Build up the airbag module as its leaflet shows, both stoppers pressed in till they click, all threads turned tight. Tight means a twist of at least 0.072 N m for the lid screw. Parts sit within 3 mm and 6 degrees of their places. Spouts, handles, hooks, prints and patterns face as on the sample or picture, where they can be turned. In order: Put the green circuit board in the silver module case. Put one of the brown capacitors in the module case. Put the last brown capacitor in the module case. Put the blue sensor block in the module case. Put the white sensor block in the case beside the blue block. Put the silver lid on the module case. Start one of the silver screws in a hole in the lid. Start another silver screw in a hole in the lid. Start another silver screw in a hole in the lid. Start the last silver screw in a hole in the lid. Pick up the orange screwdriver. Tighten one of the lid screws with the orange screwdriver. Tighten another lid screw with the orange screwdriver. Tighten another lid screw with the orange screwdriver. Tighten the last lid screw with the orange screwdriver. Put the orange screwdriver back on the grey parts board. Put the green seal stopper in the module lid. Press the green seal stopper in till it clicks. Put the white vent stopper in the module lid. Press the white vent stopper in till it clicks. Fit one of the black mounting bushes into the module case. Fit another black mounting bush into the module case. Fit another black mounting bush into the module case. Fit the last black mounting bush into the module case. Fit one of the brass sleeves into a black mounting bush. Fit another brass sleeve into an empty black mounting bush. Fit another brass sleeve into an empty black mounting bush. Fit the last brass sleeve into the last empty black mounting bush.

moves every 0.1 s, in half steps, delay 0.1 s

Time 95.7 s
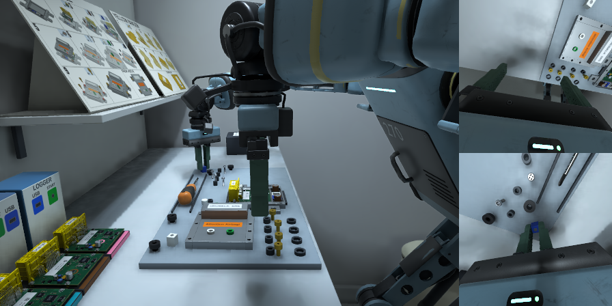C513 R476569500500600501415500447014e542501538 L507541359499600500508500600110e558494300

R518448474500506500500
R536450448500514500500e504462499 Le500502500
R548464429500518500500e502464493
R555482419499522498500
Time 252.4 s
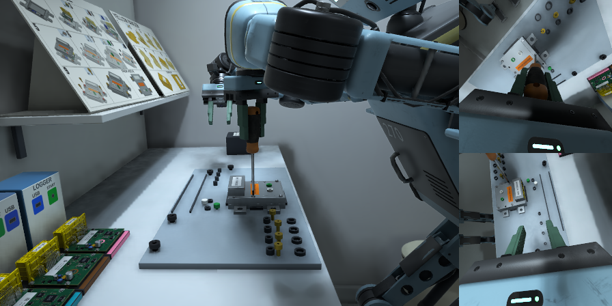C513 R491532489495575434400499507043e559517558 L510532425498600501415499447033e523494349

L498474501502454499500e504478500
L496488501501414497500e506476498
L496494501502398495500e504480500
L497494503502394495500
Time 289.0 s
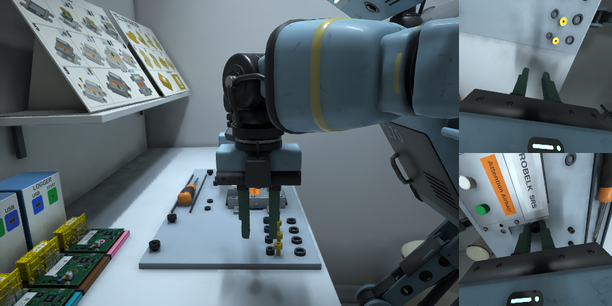C513 R505568457499600500400499508019e536515528 L507556359499600500599502489028e558500299

R500510500
R500514500
R500516500
R500518500
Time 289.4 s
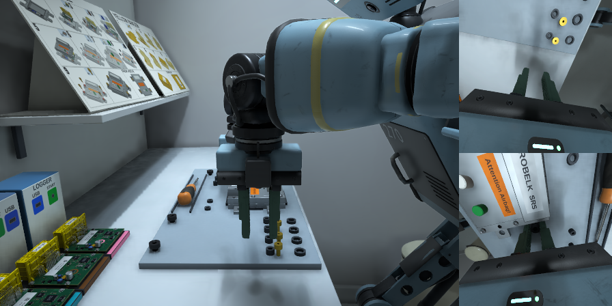C513 R505569457498600500400498507019e537516528 L507556359498600500599502489028e558500299

R501520502
R501522502
R501524502
R501526502
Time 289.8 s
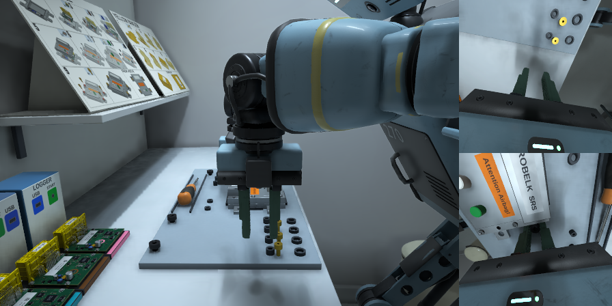C513 R505570457498600500400498507019e537516528 L507556359498600500599502489028e558500299

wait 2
R501516502
R501506502
R501502502
R501498502
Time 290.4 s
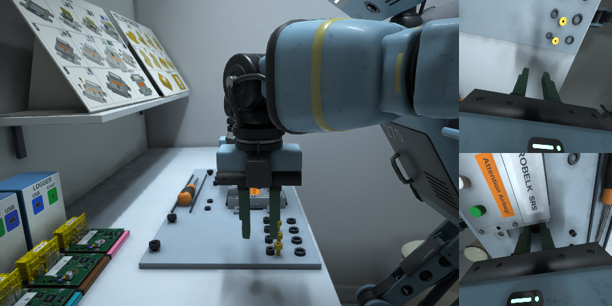C513 R505570457498600500400498507019e537516528 L507556359499600500599501489028e558500299

R500496500
hold
hold
R500496500500500500510
R500498500500500500509
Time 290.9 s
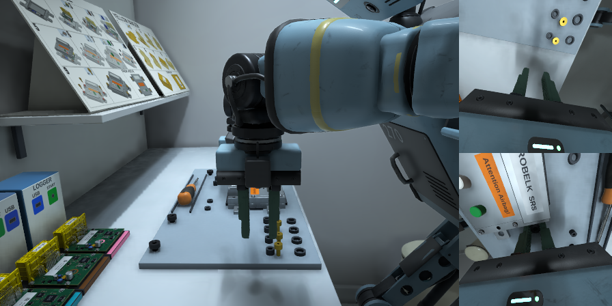C513 R505570457499600500400499507019e536516528 L507556359498600500599502489028e558500299

R500498500
hold
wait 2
R500480500 L484496508500500500504
R501458502 L467492519
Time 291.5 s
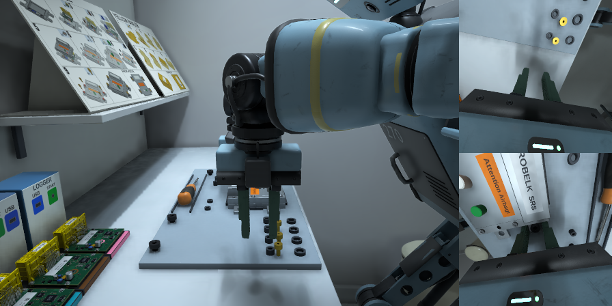C513 R505570457499600500400499507028e536516528 L506556359499600500599502489028e558500299

R501434508 L444492532500498500500
R503424520 L424492541e441484552
R509436548 L414492545500498500500e436482563
R517458575 L411496548
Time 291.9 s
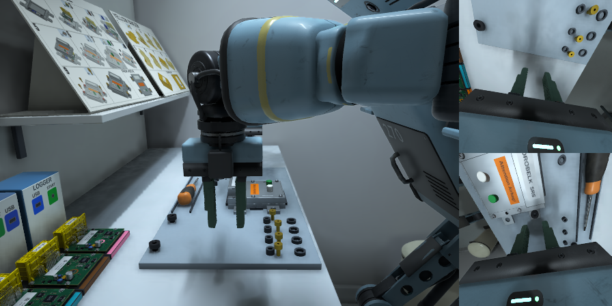C513 R506555460498600500400498507028e537509530 L492554366499600500599501490032e548498307

R524476592 L412502550500496500500
R524488593 L413506548
R525496595 L416516544501498502500
R523498596 L425526539499498503500e459508573
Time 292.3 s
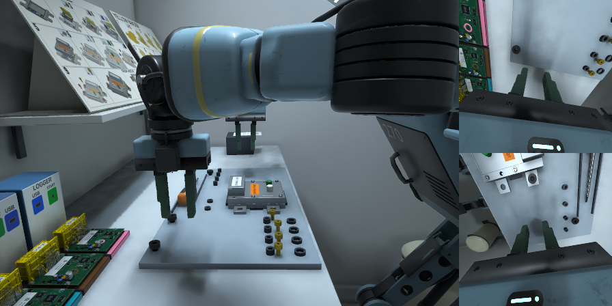C513 R510550478498600500400499507028e546507546 L475554375499600500600501492032e534498323

R523502596e567496565 L445536529
R525506595 L466540517
R524508593 L485534506
R524510592502500499500 L496522500
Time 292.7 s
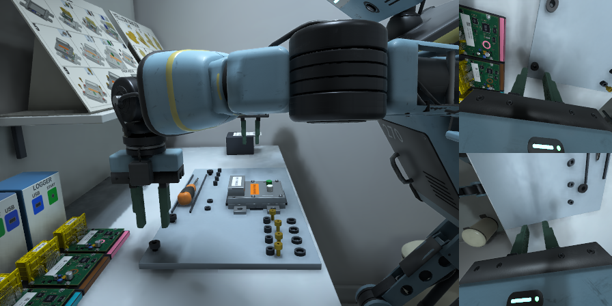C513 R515551502499600499400499507028e561507561 L463562382499600500600501493032e526501336

R520514576 L500510500
R514518555
R507516529
R502512512
